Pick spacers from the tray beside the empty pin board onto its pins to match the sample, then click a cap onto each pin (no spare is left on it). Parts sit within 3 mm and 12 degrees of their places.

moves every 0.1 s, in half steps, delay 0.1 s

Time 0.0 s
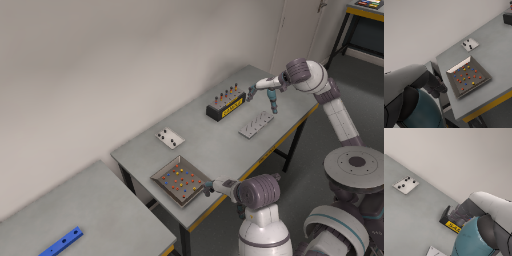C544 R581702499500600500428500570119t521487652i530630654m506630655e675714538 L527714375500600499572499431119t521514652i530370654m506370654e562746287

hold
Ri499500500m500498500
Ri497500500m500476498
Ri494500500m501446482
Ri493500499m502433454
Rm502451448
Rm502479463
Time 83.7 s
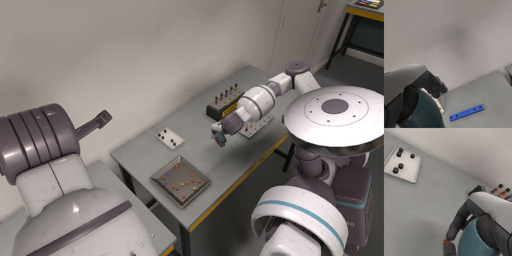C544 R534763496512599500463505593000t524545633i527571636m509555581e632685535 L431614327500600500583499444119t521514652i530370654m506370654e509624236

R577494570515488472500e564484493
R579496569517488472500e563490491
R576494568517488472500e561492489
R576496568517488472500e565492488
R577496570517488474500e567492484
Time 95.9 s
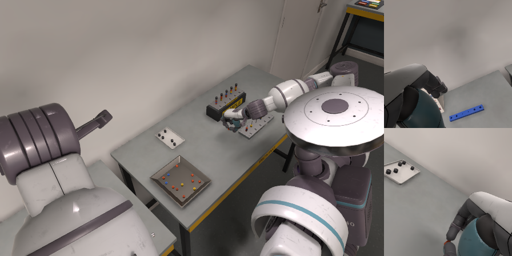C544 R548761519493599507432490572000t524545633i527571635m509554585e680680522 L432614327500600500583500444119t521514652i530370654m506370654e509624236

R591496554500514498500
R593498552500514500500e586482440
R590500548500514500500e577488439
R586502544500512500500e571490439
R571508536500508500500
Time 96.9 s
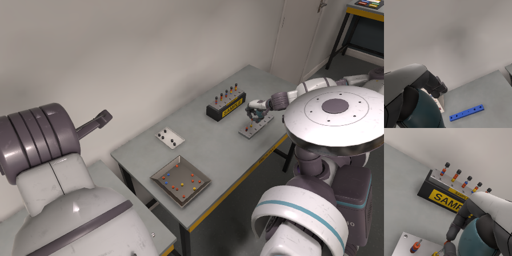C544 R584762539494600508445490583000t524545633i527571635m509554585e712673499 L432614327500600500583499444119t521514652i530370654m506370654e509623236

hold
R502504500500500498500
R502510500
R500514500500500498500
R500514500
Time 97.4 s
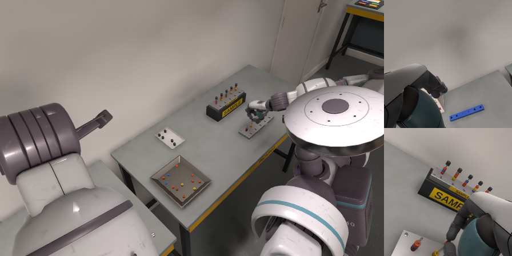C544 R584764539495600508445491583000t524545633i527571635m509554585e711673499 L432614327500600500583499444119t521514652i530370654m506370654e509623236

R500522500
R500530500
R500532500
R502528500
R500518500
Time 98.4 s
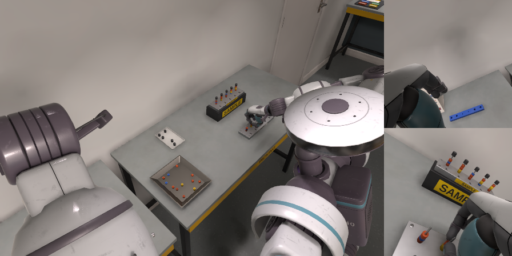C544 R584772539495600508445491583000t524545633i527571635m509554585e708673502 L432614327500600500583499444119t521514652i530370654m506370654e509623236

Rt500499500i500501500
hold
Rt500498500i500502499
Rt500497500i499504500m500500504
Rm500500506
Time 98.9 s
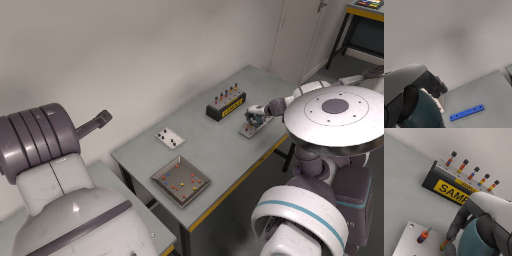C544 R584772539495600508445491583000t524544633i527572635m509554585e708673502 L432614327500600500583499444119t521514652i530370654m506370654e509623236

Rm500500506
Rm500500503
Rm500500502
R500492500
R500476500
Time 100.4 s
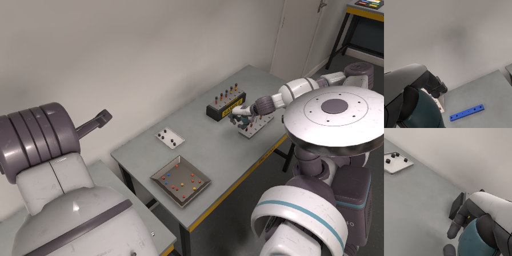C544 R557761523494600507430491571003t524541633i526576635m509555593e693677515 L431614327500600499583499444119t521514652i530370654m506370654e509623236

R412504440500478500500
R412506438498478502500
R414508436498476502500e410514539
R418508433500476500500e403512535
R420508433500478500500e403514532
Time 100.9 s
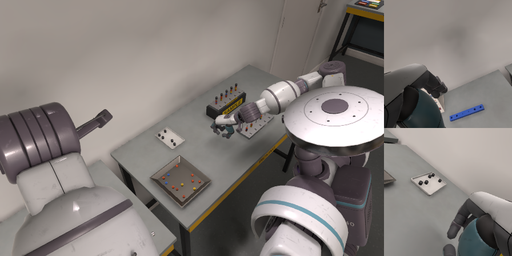C544 R536762508493600505417491556003t524541633i526576635m509555593e669682527 L432614327500600499583499444119t521514652i530370654m506370654e509623236

R421512429498478502500e402518526
R423510426500476502500e404518521
R427508424500476502500e401520514
R428510422500478502500e401516512
R430514418498478500500e400518508
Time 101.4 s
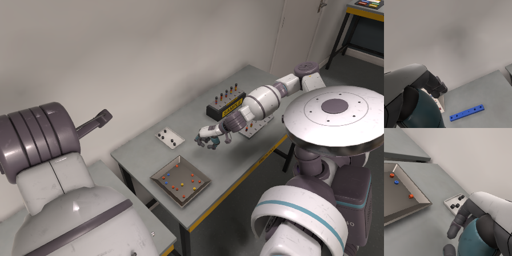C544 R512765486491600504407491535003t524541633i526576635m509555593e642687534 L432613327500600499583499444119t521514652i530370654m506370654e509623236

R432512415498476500500e400518502
R436512415500476502500e403518497
R440512414500478502500e405518493
R440512414498478502500e404518487
R439514412498478500500e403518483
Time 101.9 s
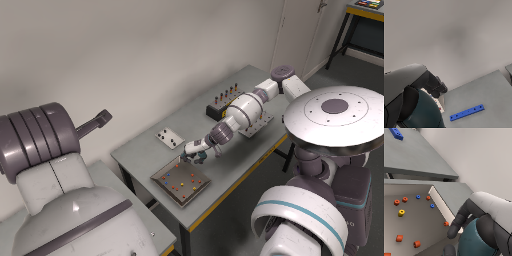C544 R494768463491600502401491514003t524541633i526576635m509555593e614692534 L431614327500600499583499444119t521514652i530370654m506370654e509623236

R441514410500478500500e403518479
R443512412500478502500e408516475
R450516417498482502500e416518472
R460514430498488500500
R472512451498494500500
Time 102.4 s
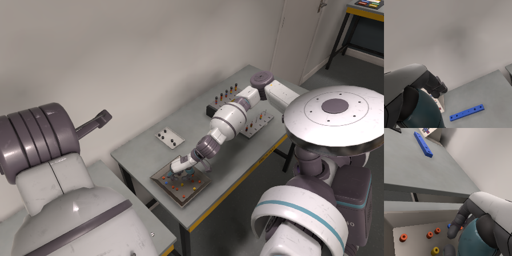C544 R479772439491600500401491496003t524541633i526576635m509555593e588696528 L431614327500600499583499444119t521514652i530370654m506370654e509623236

R483506472
hold
R500500498
hold
hold
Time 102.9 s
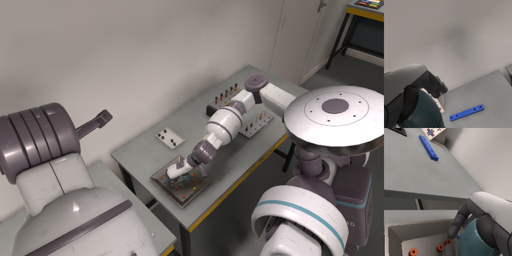C544 R476774434491600499401491494003t524541633i526576635m509555593e580699525 L432614327500600500583499444119t521514652i530370654m506370654e509623236

R502512496
R501524492
R501526492
R500520498e496508496
R500512500
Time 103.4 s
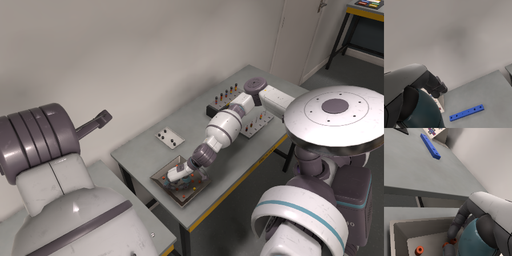C544 R477778433491600499401491494003t524541633i526576635m509555593e580702524 L431614327500600500583499444119t521514652i530370654m506370654e509623236

R500504500
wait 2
Rt500501500i500498500
Rt500505500i501495500
hold
Rt500504500i501495500
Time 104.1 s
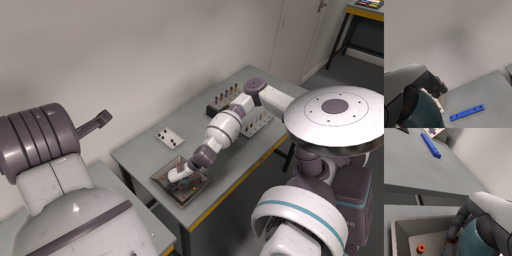C544 R477779433490600499401490494001t524543633i527574636m509555593e580702524 L432614327500600500583499444119t521514652i530370654m506370654e509623236

Rt500498500i500499500
Rt500500499i500498499m500500499
R500500500t501502498i500497498m500499496
R500494500
R500484502t501504499i501497499m500500496
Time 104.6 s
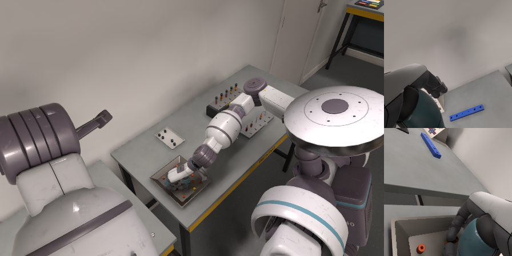C544 R477779433491600499401490494000t524544633i527571635m509554591e580702524 L431614327500600500583499444119t521514652i530370654m506370654e509623236

R503472510m500500496
R510466519500502500500m500500496
R523464544500506500500i500496498m500500496e543470521
R536468568500512500500m500500496e566468529
R546472585500518500500e584472532
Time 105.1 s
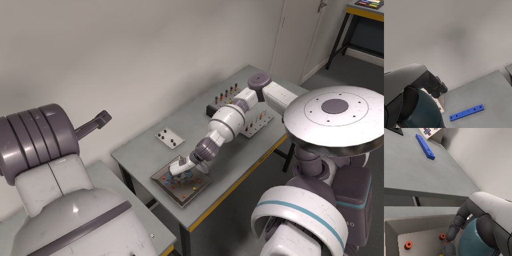C544 R480771440490599500401490497000t524545633i527571636m509554585e585697527 L431614326500600500583499444119t521514652i530370654m506370654e509623236

R551480591500520500500t500503498m500501497e592480527
R553480592500522500500e595480523
R555482592500522498500e595480519
R557486590500522498500e594482513
R557488588502522498500e596482511
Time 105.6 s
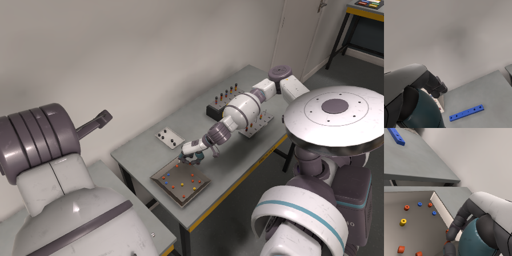C544 R494765464490600501402490517000t524544633i527570636m509555581e610691534 L432614327500600500583499444119t521514652i530370654m506370654e509624236

R561488588502522500500e597482505
R565490587500522500500e598486499
R566488585500524500500e600482496
R570490582500524498500e596482491
R572492578502522498500e595484487
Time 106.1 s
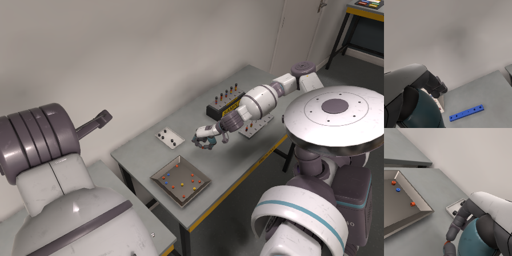C544 R511762488490599503408490537000t524544633i527570636m509555581e637687534 L432614327500600500583500444119t521514652i530370654m506370654e509624236

R573492576502522500500e599482482
R577492574502524500500
R581494569500524498500
R584494565500522498500
R586494564500522500500
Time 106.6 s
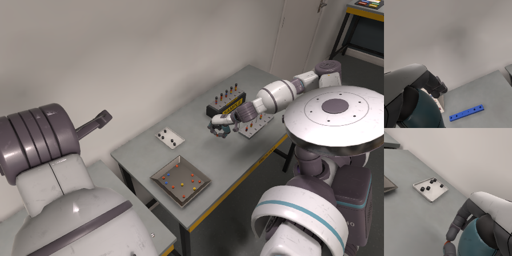C544 R533760508491600505418490556000t524544633i527570636m509555581e664682529 L432614327500600500583500444119t521514652i530370654m506370654e509624236

R588496562502522500500
R590496560502522498500
R589498556500522498500
R591500554500524500500
R593500554500522500500e580486444
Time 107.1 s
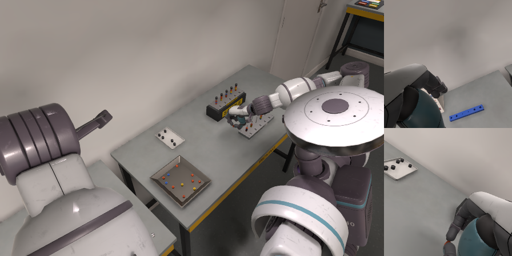C544 R557759524493600506431490572000t524544633i527570636m509555581e689678517 L432614327500600500583500444119t521514652i530370654m506370654e509624236

R595500551500522500500e576488441
R590504548500520500500e566486444
R582506543502516498500e558488449
R562514531
R537514520500504500500
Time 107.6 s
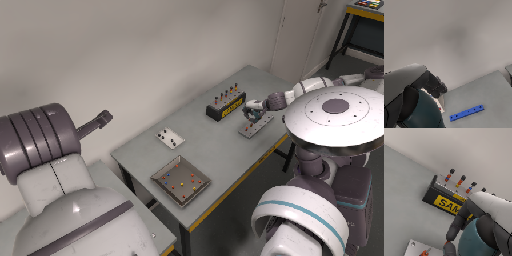C544 R581761537494600508445490583000t524544633i527570636m509555581e708674502 L432614327500600500583499444119t521514652i530370654m506370654e509623236

R518508512500502500500
hold
hold
hold
R498504498
R498508498
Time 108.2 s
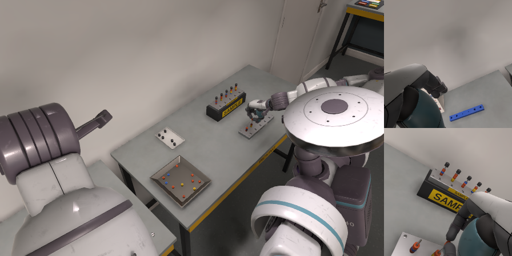C544 R584762539494600508445490583000t524544633i527570636m509555581e711673499 L431614327500600500583499444119t521514652i530370654m506370654e509624236

R500510498
R500512500
R500516500
R500520500
R500522500
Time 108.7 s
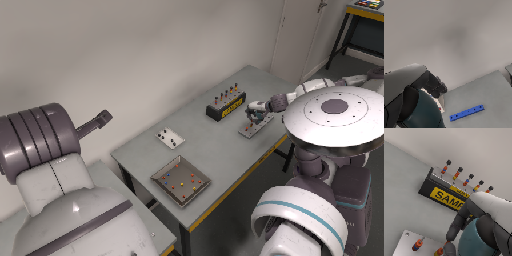C544 R584765539494600508445490583000t524544633i527570636m509555581e710673500 L432614327500600500583499444119t521514652i530370654m506370654e509624236

R500522500
R500514500
hold
R500500500t500503499i501497499
Ri500498499m500500501
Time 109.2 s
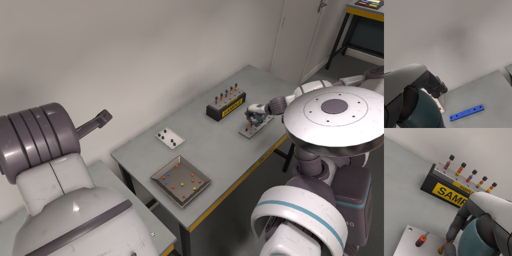C544 R584769539494600508445490583000t524544633i527570636m509555581e709673501 L431614327500600500583499444119t521514652i530370654m506370654e509624236

Rt499502499i500499499
Rt500501500
Rt500499500i500501500m500500499
Rm500500499
Rt501498500
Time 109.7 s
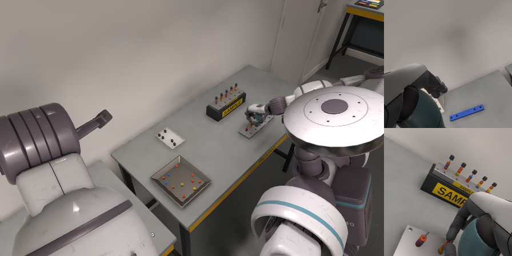C544 R584769539494600508445490583000t524544633i527570635m509555582e709673501 L432614327500600500583499444119t521514652i530370654m506370654e509624236

Rt500496500i499505500m500499504
Rt500498500m500500507
Rm500499509
Ri500501500m500500507
Rm500500505
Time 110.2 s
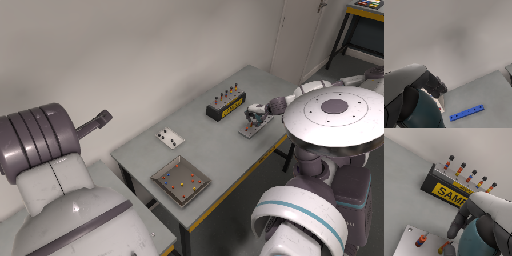C544 R584769539494600508445490583004t524541633i526575636m509555588e709673501 L432614327500600500583499444119t521514652i530370654m506370654e509624236

R500498500
R500484500
R498470498
R485466492
R468470486
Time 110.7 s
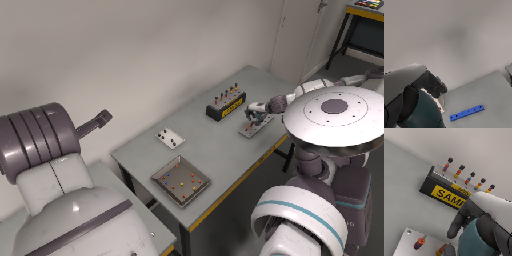C544 R584766539494600508445490583004t524541633i527576636m509554592e710673500 L431614327500600500583499444119t521514652i530370654m506370654e509624236

R442478473500496500500
R421488463500494500500
R408496456500494498500
R404498455500494498500
R406500451500494500500
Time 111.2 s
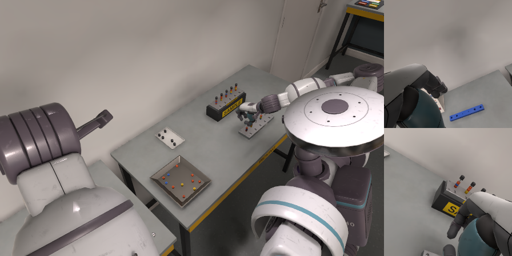C544 R570761532494599508443490582004t524541633i527576636m509554592e698676511 L432614327500600499583499444119t521514652i530370654m506370654e509623236

R407502448500492500500
R409504448500492500500e398518554
R409504446500492500500e391516549
R411506444500492500500e390518543
R414510440500492500500e388518537
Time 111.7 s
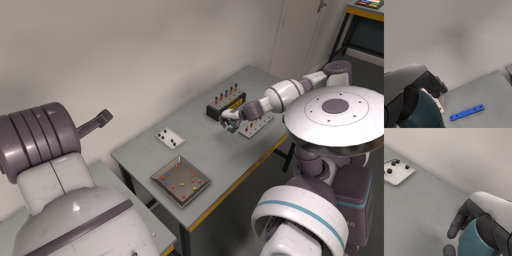C544 R542761517494600507437490577004t524541633i527576636m509554592e671681526 L432613327500600499583499444119t521514652i530370654m506370654e509623236

R414508440500494502500
R416506437500494502500
R421510431500492500500
R423510428500492500500e385518512
R425512426500492500500e384516506
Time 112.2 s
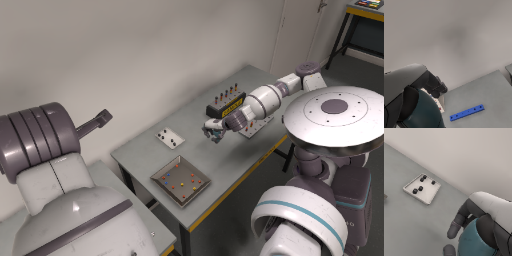C544 R521763502493600507433490574004t524541633i527576636m509554592e640687534 L431614327500600499583499444119t521514652i530370654m506370654e509623236

R427510424500492500500e385518499
R430512422500492500500e388524493
R434512421500492500500e392524487
R438512417500492500500e393524480
R438512415500494502500e394522476
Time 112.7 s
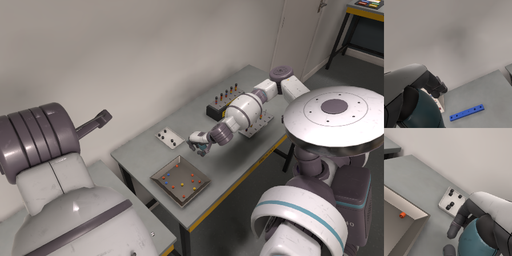C544 R502766481493600506428491568004t524541633i527576636m509555592e609693533 L431614327500600499583499444119t521514652i530370654m506370654e509623236

R440512414500494502500e396524470
R441514412500492500500e399524466
R445514412500492500500e403524461
R445512412500492500500e406524457
R450514415500494500500e414524454
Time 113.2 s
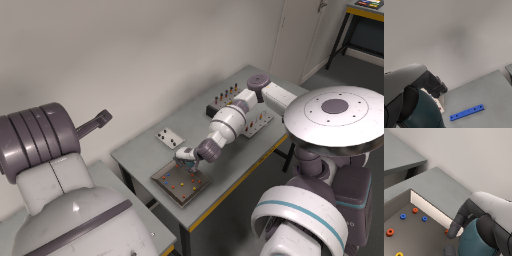C544 R484770455493600506423491563004t524541633i527576636m509554592e581699525 L431614327500600499583499444119t521514652i530370654m506370654e509623236

R455514423500496502500e424522455
R465512442e443518462
R479512460e465514476
R490506483
hold
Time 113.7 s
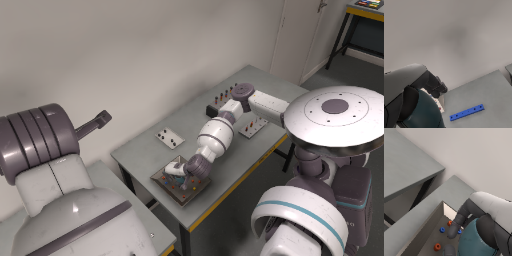C544 R473774437492600506421490560004t524541633i527576636m509555592e562704514 L431614326500600499583499444119t521514652i530370654m506370654e509623236

hold
R500498500
R500498498500498500500
hold
R498506498
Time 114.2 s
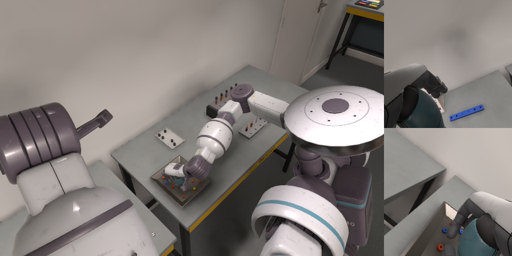C544 R473774437492600506421490560004t524541633i527576636m509555592e562704513 L432614327500600500583499444119t521514652i530370654m506370654e509623236

R495518495
R495524495
R498524496
R500518498
hold
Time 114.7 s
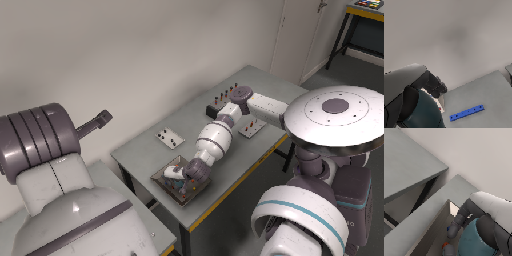C544 R472778436492600506420490560004t524541633i527576636m509555592e561707512 L431614327500600500583499444119t521514652i530370654m506370654e509623236

hold
hold
Rt500503500i500496500
Rt500505500i500495500
Ri500495500
Rt501504500i501495500
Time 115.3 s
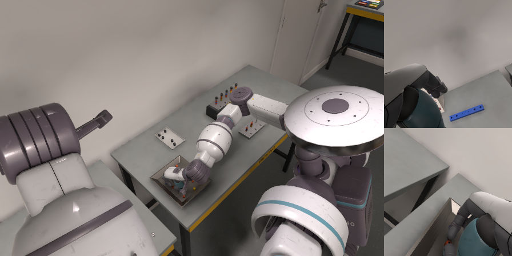C544 R472779436492600506420490560001t524542633i527574636m509555592e561708512 L432614327500600500583499444119t521514652i530370654m506370654e509623236

Rt500499499i500499499
Rt501501498i501497498m500500498
Rt501502498m500499496
Rt501503499i501497499
R498496500i500497499m500500496
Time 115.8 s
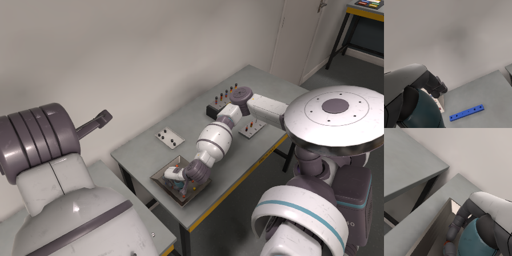C544 R472779436492600506420490560000t524544633i527570635m509554591e561708512 L432614327500600500583499444119t521514652i530370654m506370654e509623236

R500490500m500500496
R502482504t500504499m500500496e501484506
R508474513m500500496e508478513
R520472532e527476525
R537476556500502500500i501496498m500501497e555476540
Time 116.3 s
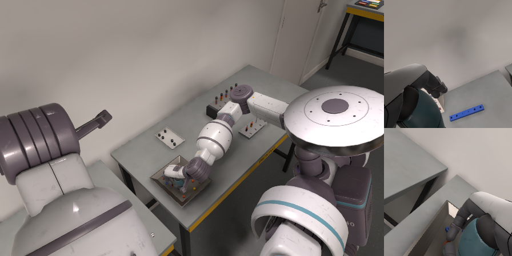C544 R473775437492599506420490560000t524545633i527570636m509554584e562705513 L431614327500600500583499444119t521514652i530370654m506370654e509623236

R551478575500504500500t500503499i500497499e576476547
R558480584500506498500t500502499i500498499m500501500e590476550
R561482588500506498500m500500502e596474547
R561484588500508500500m500500503e602474544
R562488585500508500500e603476538
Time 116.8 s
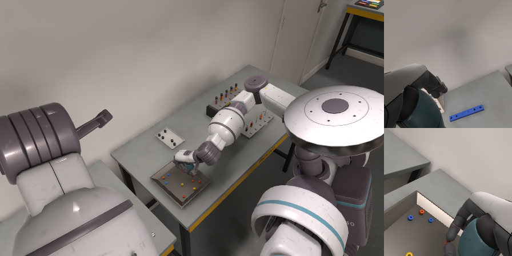C544 R486769456492600506423490563000t524545634i527570636m509555582e583698526 L432613327500600500583500444119t521514652i530370654m506370654e509623236

R564486585500506500500e611474533
R566488585500506498500e612476527
R568488583500508498500e611476521
R570488580500508500500e615476515
R570488580500508500500e618476508
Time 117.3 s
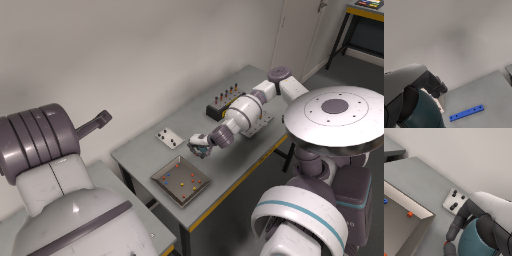C544 R504766479493600507427490568000t524545634i527570636m509555585e612692534 L432614327500600500583500444119t521514652i530370654m506370654e509624236

R572490578500506498500e619476502
R574490578500506498500e618478494
R577492575500508500500e619478488
R579490571500508500500t501503498i501497498e619478482
R581490569500506500500t501504498m500500499e618478474
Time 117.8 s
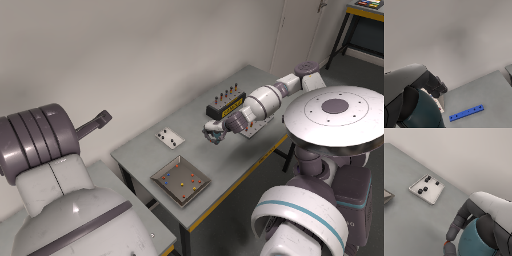C544 R524763501493600507432491572000t524545633i527570636m509555585e645686533 L431614327500600500583500444119t521514652i530370654m506370654e509624236

R583492569500506500500i501496498m500500498
R584492567500508500500
R586494564500508500500m500500498
R586494562500506500500m500500498
R590494560500506500500m500500499
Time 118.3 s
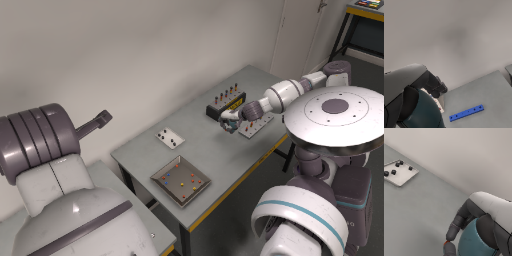C544 R546761519493600507436490577000t524545633i527570636m509555583e676680524 L432614327500600500583500444119t521514652i530370654m506370654e509624236

R591494558500508500500
R591494558500508500500e592486439
R591496556500506500500
R591498556500506500500m500500499
R591502552500506500500
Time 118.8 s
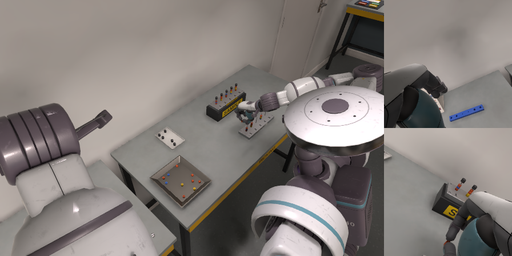C544 R571760535494600507441490580000t524545633i527570636m509555581e702676507 L432614327500600500583500444119t521514652i530370654m506370654e509624236

R586504550500506500500
R571508542e543490453
R550512528
R526510517
hold
